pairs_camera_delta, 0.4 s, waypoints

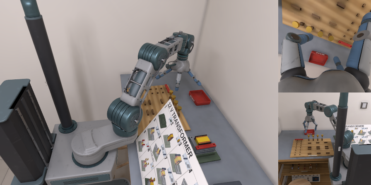R 231 -58 1089, -3 81 59, 24 -57 79, 101, tips 0 -60 157, 124 0 138, 0 60 157, -124 0 138. Base. Camera 764, 2 -80 -60

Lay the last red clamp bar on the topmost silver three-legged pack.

position x=-27 y=-24 z=+138 rotation rx=+1.3 ry=-16.8 rz=-12.7 thumb thumb_x=+0 thumb_y=+0 thumb_z=+0 index index_x=+0 index_y=+0 index_z=+0 middle middle_x=+0 middle_y=+0 middle_z=+0 ring ring_x=+0 ring_y=+0 ring_z=+0 | base forward=+0 left=+0 turn_left=+0.0
